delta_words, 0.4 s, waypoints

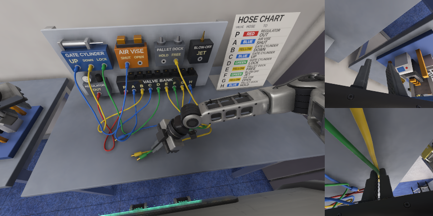R -28 478 170, -56 81 -20, 34 0 -94, 6. L -495 335 257, -33 87 37, -74 0 -67, 30. Base. Head -7 52. Camera 514, 0 79 62, 100 0 0

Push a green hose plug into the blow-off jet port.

R right 3 down 20 away 4 cw 1 open 1 L right 0 B500500500 E500499
